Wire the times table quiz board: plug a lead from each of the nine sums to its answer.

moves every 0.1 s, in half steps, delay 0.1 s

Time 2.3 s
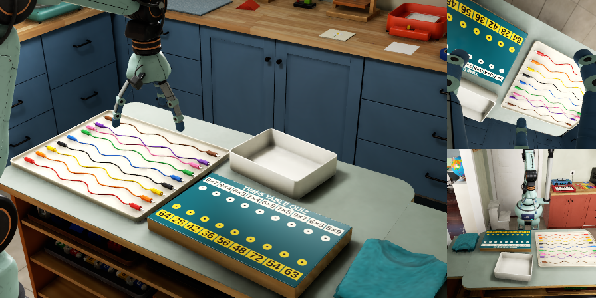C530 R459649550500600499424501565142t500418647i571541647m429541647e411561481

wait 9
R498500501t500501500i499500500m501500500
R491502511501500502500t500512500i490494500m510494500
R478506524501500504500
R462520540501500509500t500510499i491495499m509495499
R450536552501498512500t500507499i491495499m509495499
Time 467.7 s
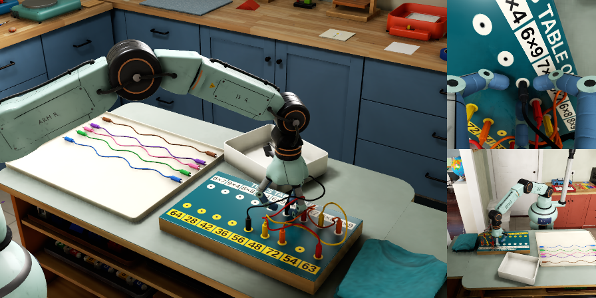C530 R533710540500600500600500492036t500474633i522513633m477514632e454612524

Ri499499500
R500498500m500500501
R500490500
R500480500m502499500
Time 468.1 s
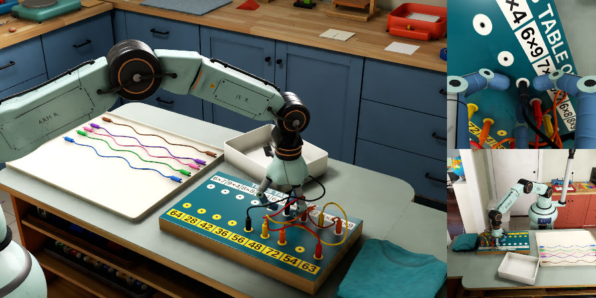C530 R533709540500600500600500492037t500474633i521513633m475515633e454612524

R500464500m502498500
R500448500m502498500
R497432499m502498500
R499418498m502499500
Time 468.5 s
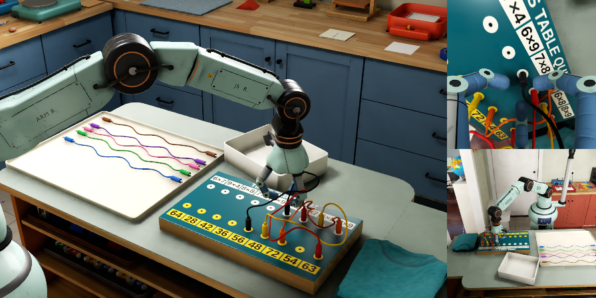C530 R533700540500600500600500492035t500474633i521512633m477513633e453609524

R500412500
R500410500
R500408500
R500408500
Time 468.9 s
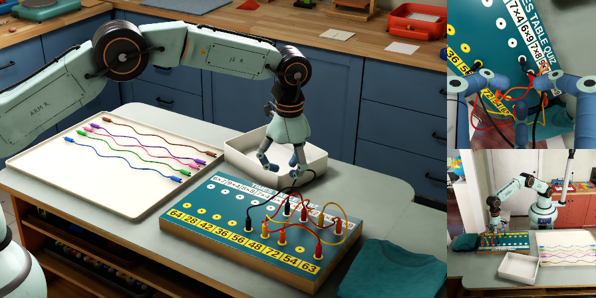C530 R533678540500600500600500491034t500475633i521512633m479512633e449600522

R500412500
R500418500
R500436500
R500458500
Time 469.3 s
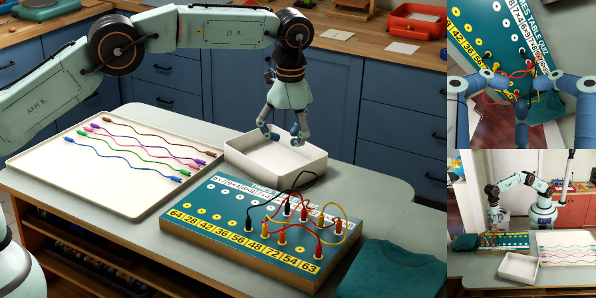C530 R533661540500600500600500491034t500475633i521512633m479512633e448598522

R500480500
hold
hold
hold
R489508508500488500500t500498499i502501500m498501500
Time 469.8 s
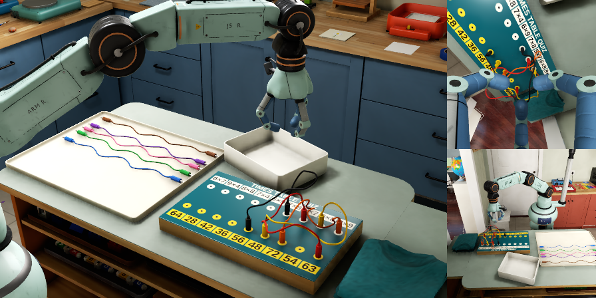C530 R533657540500600500600500491034t500475633i521512633m479512633e448599521

R476516520503474501500
R457524535504458500500t500499500
R442534548507440501500
R427544562507424501500
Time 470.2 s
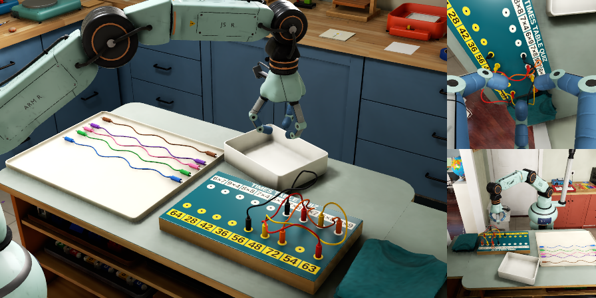C530 R528661544500600501599500510037t500473632i523513633m477513633e443593523

R417552570508412498500
R410554574510408497500
R409554572512408496500
R413552570512408496500
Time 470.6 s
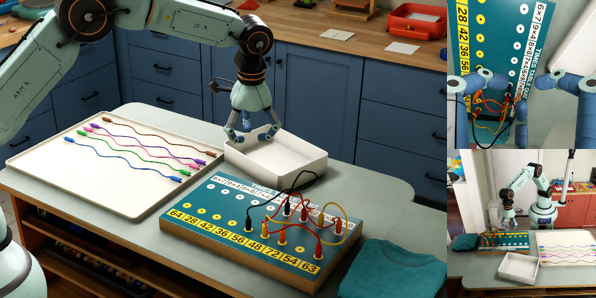C530 R511671560498600507574497567038t500473633i523514633m477513633e432583528

R412554573511406494500
R415554574512408493500
R414552572513410491500
R416552571515410490500
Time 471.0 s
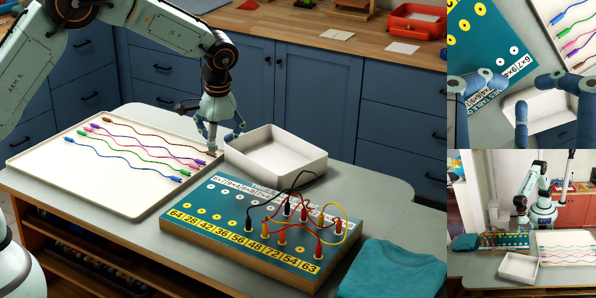C530 R491683576495599513512488598038t500473633i523514633m477513633e425579534

R414552572514410488500
R419554569514414488500
R426554561514422488500
R438560549512436489500
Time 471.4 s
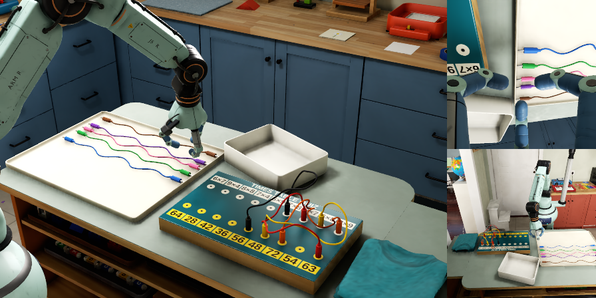C530 R473695592493598519448480583038t500473633i523514633m477513633e420579540

R456560537509452491500
R476556522506472494500
R489550508504488498500
R496536502
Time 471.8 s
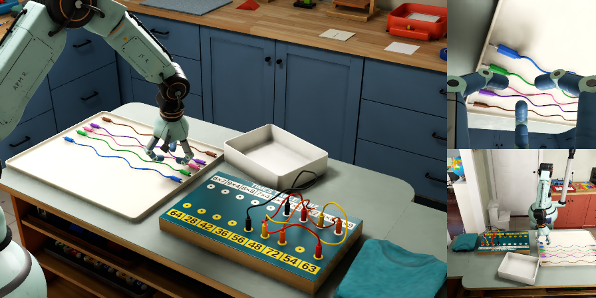C530 R462708601491597523420480556038t500473633i523514633m477513633e421584547

R500522500
R500512500500500500500
hold
hold
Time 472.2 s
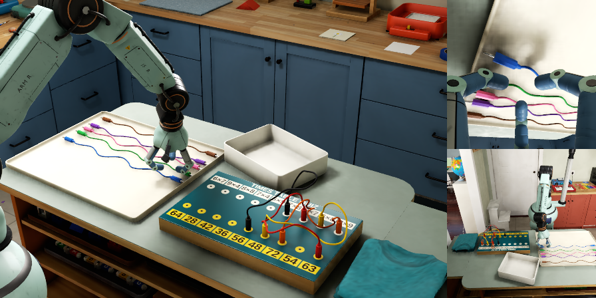C530 R461714601491597523419479554038t500473633i523514633m477513633e423587549

hold
hold
hold
R501498502
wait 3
R498512501
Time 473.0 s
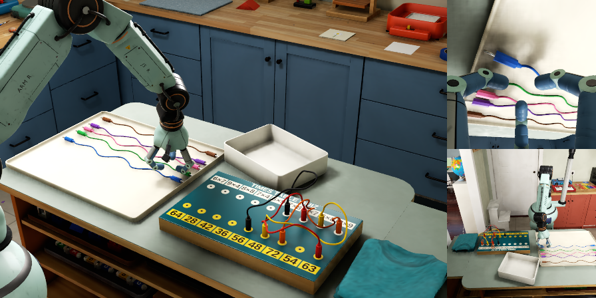C530 R462714601491597523419479554038t500473633i523514633m477513633e423587549

R499524503500502500500
R499526503
R498520501
R499512498
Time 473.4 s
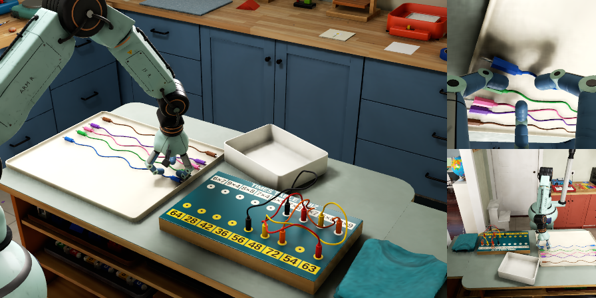C530 R461718602491597523419479555038t500473633i523514633m477513633e424589550

R498504496
R493500490
R488500482
R483500477
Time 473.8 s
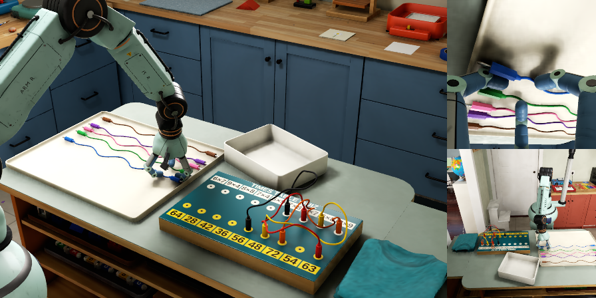C530 R460719600491597523419479555038t500473633i523514633m477513633e424589550

R483500477
R490498485
R497496495499500498500t500506500i496497500m504498500
R501490497493502495500
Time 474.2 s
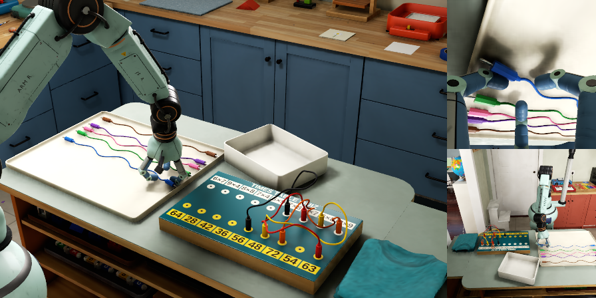C530 R458719596491597524419479555037t500473633i523513633m477513633e423587548

R502486495485504490500i496498500m504498500
R505488488473508480500t500500499i497499499m502499499
R507492483464514472500t500506496i489494494m511494494
R508494482457516467500t500501499i496497498m504497498
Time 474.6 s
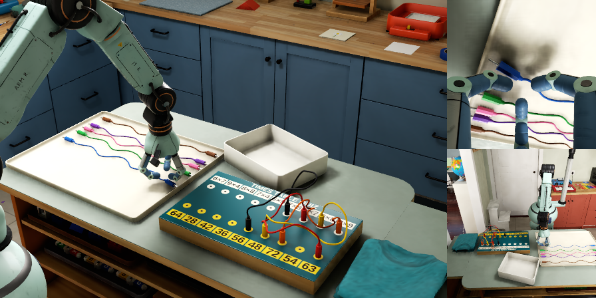C530 R459717593503600509420497561027t500479632i518511632m481511632e419585549

R511498478450518463500t500507497i490494494m511494494
R515500478450518459500t500498502i504502503m496502503
R514500483458514464500
R509500488471510475500
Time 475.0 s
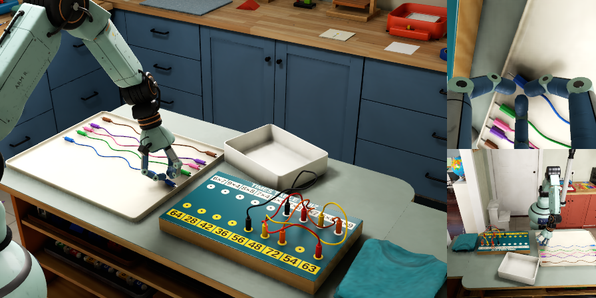C530 R462716588529592474434539564015t500482631i513507630m487507630e413588558

R505502493487504489500i503502502
hold
R499500498
hold
hold
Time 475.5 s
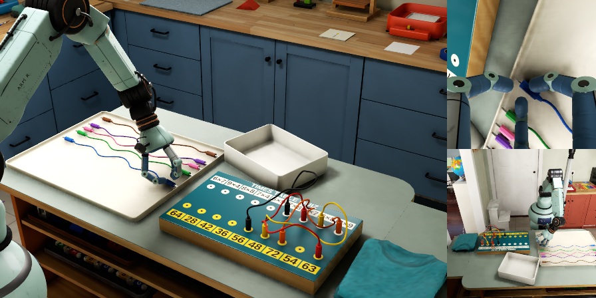C530 R463716587535587465439550562024t500480632i517510633m483510632e412592562

hold
R499502503
R498506508
R498508508
R498508505498500501500
R499510503
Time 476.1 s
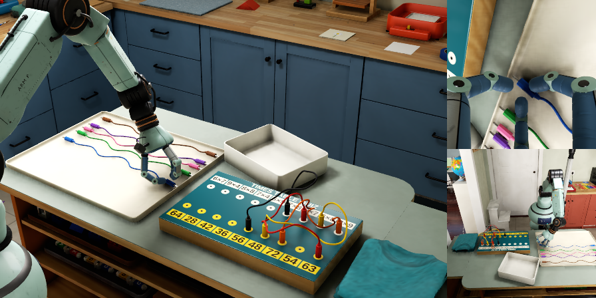C530 R463717588535587465439550562024t500480632i517510633m483510632e412593563

R499510503
R501508502
R500506500
R499506498
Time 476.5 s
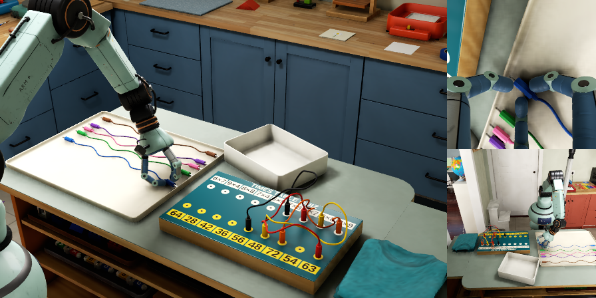C530 R463719588535587464439550561024t500480632i517510633m483510632e413595564

R500506500
R500508500
R500500500
Rm500501501
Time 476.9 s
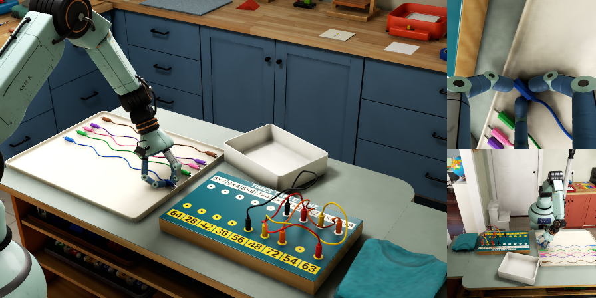C530 R462719588535587464439550561023t500480632i517509632m483509631e413595565

Rm500501501
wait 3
Rt500501500i498499500m501500500
R500502500t500504498i495497497m505497497
Rt500507496i490495494m510495494
R500502500t500510494i487493491m513493491
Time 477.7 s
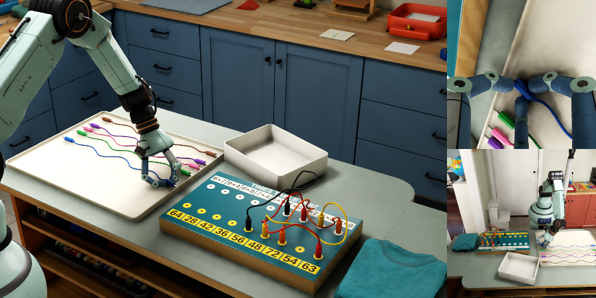C530 R463719588535587464439550561020t500481632i515509632m484509632e413595565

Rt500508496m511494493
Ri488495493m512495493
Rt500502501
Ri488496492m512496492
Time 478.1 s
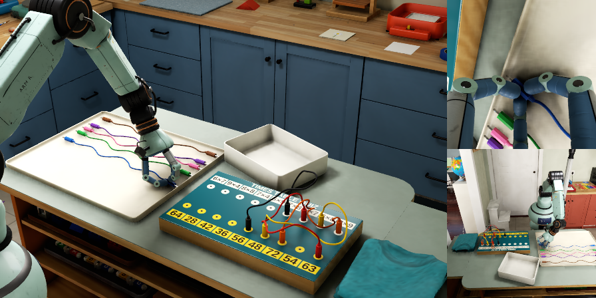C530 R462720588535587464439550561009t500490626i513505630m487505630e413595565

R500496500t500500502i487497491
R500492500
R500486500t500499502m512497491
R500484500t500499502i488498492m512498492
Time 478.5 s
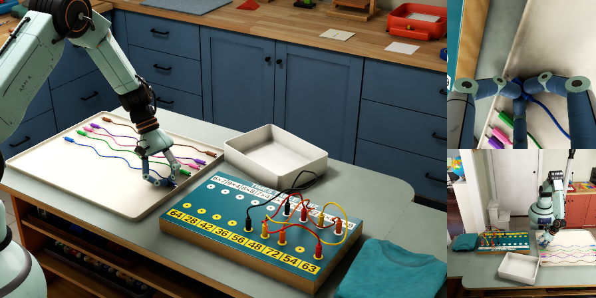C530 R462719588535587464439550561008t500490627i513504631m487504631e413595564

R500482500i489499493m511499493
R500484500t500499501i490500493
R500490500t500499501i490500494m510500494
Ri491500494m509500494
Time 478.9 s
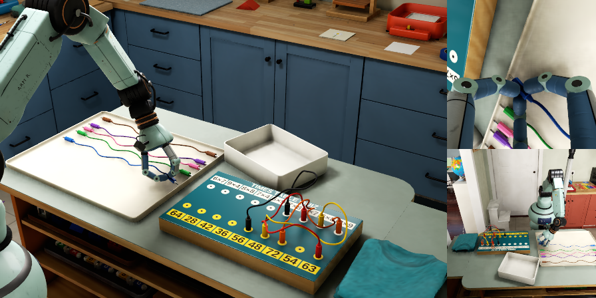C530 R462715588535587464439550561010t500489629i513504631m487505631e412592563

Rt500499501i490500494
hold
Rm510499494
R502490499504500500500t500502499i492498495m508497495
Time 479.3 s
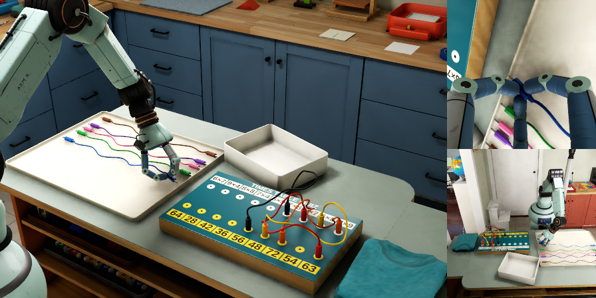C530 R462715588535587464439550561010t500488630i513505631m487505631e412592563

R504478495512504501500t500502498
R510460490522508504500t500503498i492496494m508496494
R521448484533512507500t500501499
R538438473544518510500t500501500i491497494m509497494
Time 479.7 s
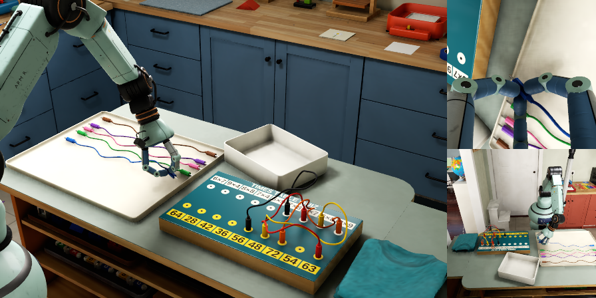C530 R464710588533590471440544567009t500489628i512505631m487505630e411586558

R553438464552522515500
R562452459550522516500i490497493
R570468457547522515500m510497493
R570482457543520516500
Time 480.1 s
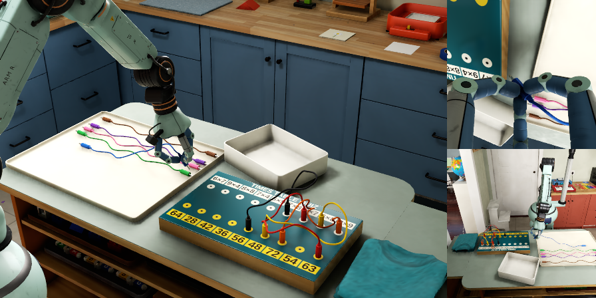C530 R474698581521598501449510586009t500489628i512504631m487505630e413574540

R574490455544520517500
R581500452546520523500
R587506451548522526500
R593510449549522528500
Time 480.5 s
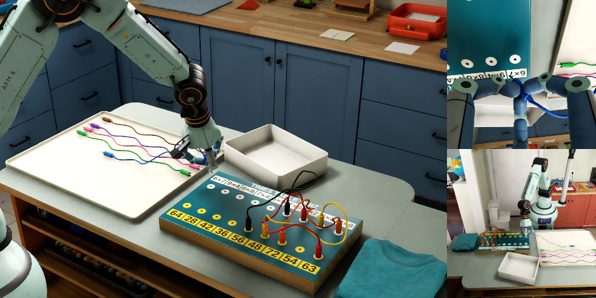C530 R490696572509595531465474590009t500489628i512504631m487505630e424576529

R596512446549520528500
R586516444541516525500t500500501
R577520445531510520500
R565520449518506513500i490498493
